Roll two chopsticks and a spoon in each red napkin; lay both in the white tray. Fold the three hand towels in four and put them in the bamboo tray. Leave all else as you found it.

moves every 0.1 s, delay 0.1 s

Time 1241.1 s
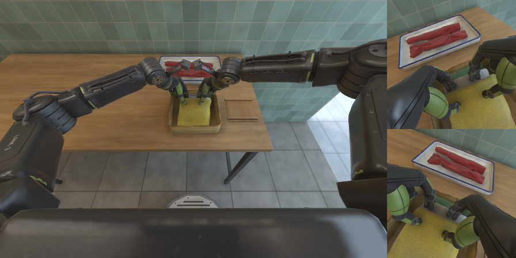C557 R513616363462591483501518598034t515523624i524572626m506572625r490541562l479539558e591541308 L495615365537591483499482402034t515477624i524429625m507429625r490459562l478460556e412571304 E500557

R500498499501500500500r500500502 L500498499502500500500r500500502
R500498499502500500500t500501500r500500502 L500498499i500501500r500500502
R500498499502500500500r500500502 L500498499501500500500r500500502l501500502
R500498499 L500498499502500500500
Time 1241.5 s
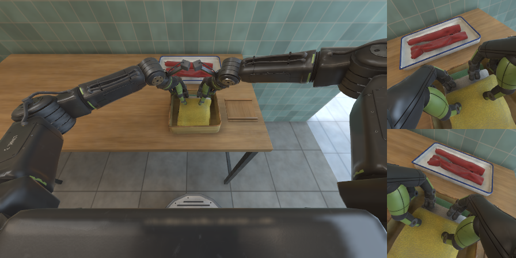C557 R513616363462591485501516599035t515522624i523572625m506572625r490541565l479539560e591541308 L495614365537592485499484401034t515478624i524429625m507428625r490459565l478460558e412571304 E500557

R500498499501500500500r500499501 L501498498r500501501
Lr500501501
R500498498501500500500
hold
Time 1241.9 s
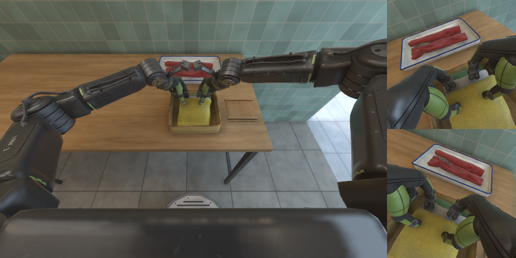C557 R512616363462592486501515599035t515522624i523572625m506572625r490540566l479539560e592541308 L495614365537592486499485401034t515478624i524429625m507428625r490460566l479460559e412571304 E500557

R500499499
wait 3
R501499499
L501499499
hold
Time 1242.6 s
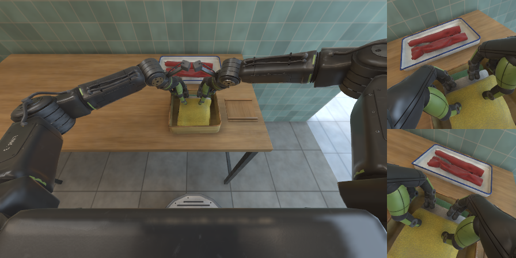C557 R513616363462592487501515599035t515522624i523572625m506572625r490540566l479539560e592541308 L495614365537592486499485401034t515478624i524429625m507428625r490460566l479460559e412571304 E500557

hold
hold
R500494499 L499493499
R500488498 L499488499501500500500
R500485498501500500500e499489499 L498485499
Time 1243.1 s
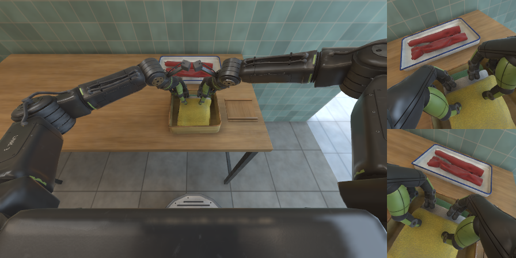C557 R513615363462592487501515599035t515522624i523572625m506572625r490540566l479539560e592541308 L495613365537592486499485401034t515478624i524429625m507428625r490460566l479460559e412570304 E500557

R500485498e499490499 L498484499
R501485498501500500500 L497484499501500500500
R503486498501500499500 L496485499
R504485497501500498500 L495485498501500501500
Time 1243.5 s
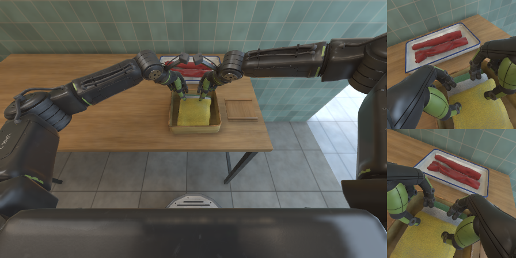C557 R513609363462592488501514599035t515522624i523572625m506572625r490540566l479539560e593537307 L494607365537592487499486401034t515478624i524429625m507428625r490460566l479460559e411568304 E500557

R506485496502500498500 L494485496502500502500
R509486495502500497500 L492486495502501503500
R511486495501500496500 L491486496501501504500
R511487495501499496500 L491487495501500504500
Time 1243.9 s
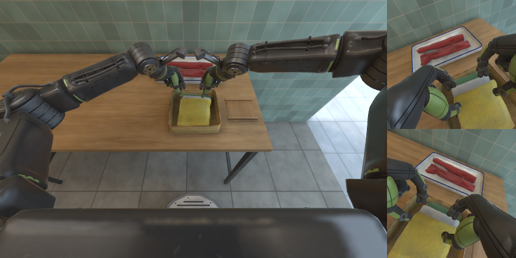C557 R516603362466593490502511599035t515522624i523572625m506572625r490540566l479539560e595533305 L491601364535593489499489401034t515478624i524429625m507428625r490460566l479460559e408565303 E500557

R512488495502499496500 L491488494502500504500
R513490494501500495500 L490490495502501505500
R511492495501500496500 L491492495501501504500
R506495497501500498500e502494497 L495495496
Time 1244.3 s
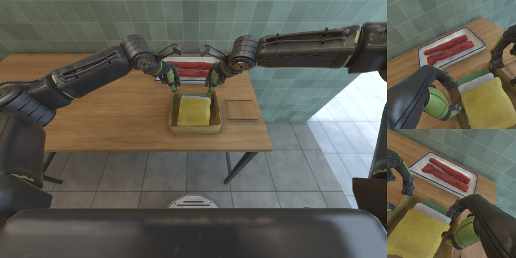C557 R521598360472596491502509600035t515522624i523572625m506572625r490540566l479539560e598529302 L486596362528596491499491400034t515478624i524429625m507428625r490460566l479460559e406561303 E500557

L499497498500500501500
hold
hold
R507493493500499498500t500493500i500507500m500507500 L494494494501500501500t500507500i500493500m500494500
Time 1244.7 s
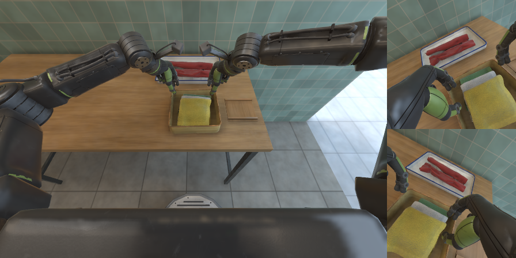C557 R523597360474596492502508600035t515522624i523572625m506572625r490540566l479539560e599528301 L485595362526596491499491400034t515478624i524429625m507428625r490460566l479460559e405560303 E500557

R514487488500499497500t500481500i500518500m500519500 L489487489501500503500t500519500i500482500m500482500
R517484485501500496500t500471500i500528500m500529500 L486483485501500504500t500529500i500472500m500472500e489487494
R518484483501500496500t500473498i500525499m500526500 L484484484501501504500t500527499i500476500m499473500
R519483483501500495500 L482484483501501504500
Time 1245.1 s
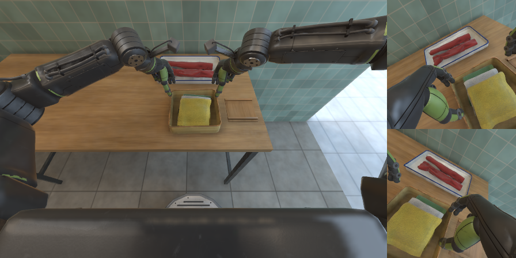C557 R528593356478597493501508600072t515503625i524591626m506591626r490540566l479539560e603525297 L481591358523597492499493400071t515496625i524410626m507410626r490460566l479460559e402557300 E500557

R520484483501499495500i500506499 L481484483501500505500i500494498
R521485481501499495500t500498500 L480485482501500505500i500497499
R523486480501500496500e516492480 L480485481501500504500
R523487479501500496500 L480486480501500504500
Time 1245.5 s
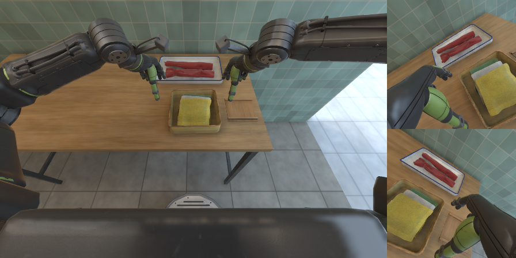C557 R537587348485599494501506600096t515487623i524606624m506606625r490540566l479539560e610521290 L472585351516599494499494400096t515512623i524395624m506394626r490460566l479460559e395553296 E500557

R523487479501500496500 L479487479502501505500
R522488479501500496500 L478488479502501504500
R522489480501500496500 L479489480501500504500
R522491481502500496500 L479491481501500504500
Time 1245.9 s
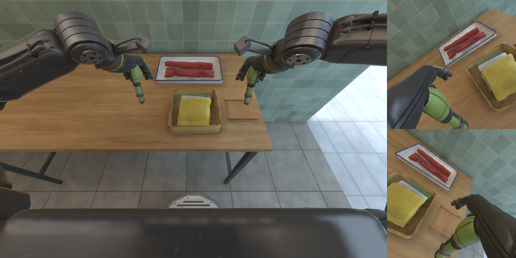C557 R548581338491600497501503600096t515488623i524606624m506606625r490540566l479539560e620520278 L461579341509600497499498400096t515512623i524394624m506394625r490460566l479460559e386549287 E500557

R521492481502500496500 L480492482502500503500
R519493482501500497500 L482492482502500503500
R516494484501500497500 L484494484501500503500
R509496490 L490497491
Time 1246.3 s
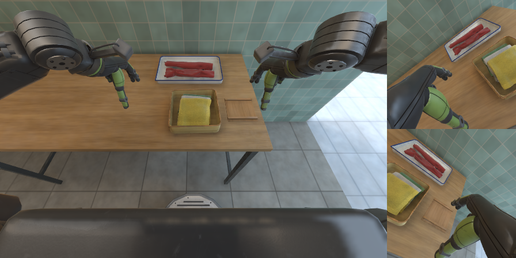C557 R556578332495600499501501600096t515488623i524606624m506606625r490540566l479539560e625523271 L453576335505600500499500400096t515512623i524394624m506394625r490460566l479460559e382548280 E500557

L497498497
R500500500
hold
hold
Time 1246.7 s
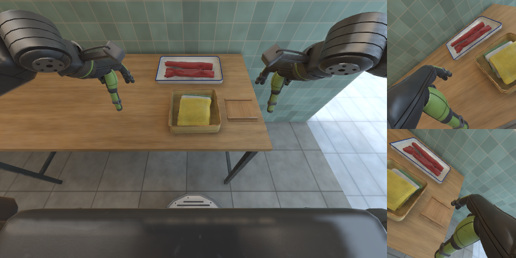C557 R558577329497600500501500600096t515488623i524606624m506606625r490540566l479539560e627524268 L451575333503600500499500400096t515512623i524394624m506394625r490460566l479460559e380548278 E500557

hold
R500498498
hold
hold
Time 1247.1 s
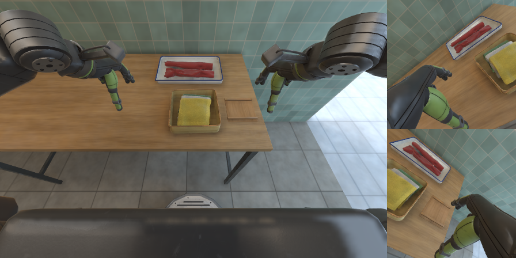C557 R558577329497600500501500600096t515488623i524606624m506606625r490540566l479539560e627524268 L451575333503600500499500400096t515512623i524394624m506394625r490460566l479460559e380548278 E500557

hold
hold
hold
hold
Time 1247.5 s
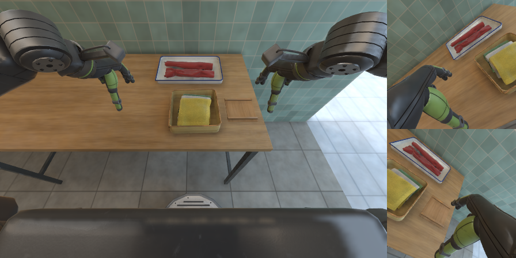C557 R558577329497600500501500600096t515488623i524606624m506606625r490540566l479539560e627524268 L451575333503600500499500400096t515512623i524394624m506394625r490460566l479460559e380548278 E500557

hold
hold
hold
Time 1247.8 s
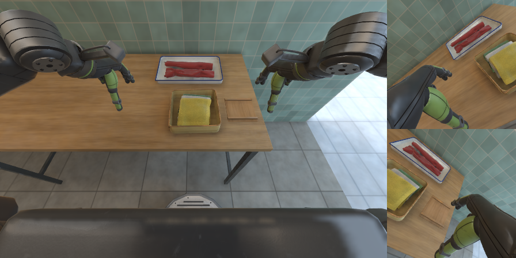C557 R558577329497600500501500600096t515488623i524606624m506606625r490540566l479539560e627524268 L451575333503600500499500400096t515512623i524394624m506394625r490460566l479460559e380548278 E500557

hold
hold
hold
hold
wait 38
done
